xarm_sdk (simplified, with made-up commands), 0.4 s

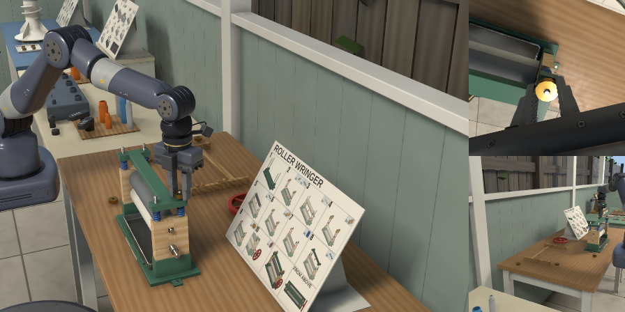R 401 -508 227, 0 0 -100, 56 -83 0, 27. Base. Camera 14 -1757 898, 35 84 -41, 92 -39 -1
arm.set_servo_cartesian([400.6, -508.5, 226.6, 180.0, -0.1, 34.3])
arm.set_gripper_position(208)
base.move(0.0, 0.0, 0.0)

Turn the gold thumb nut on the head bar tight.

arm.set_servo_cartesian([399.9, -507.9, 225.8, 180.0, -0.1, 4.2])
arm.set_gripper_position(0)
base.move(0.0, -0.1, 0.0)
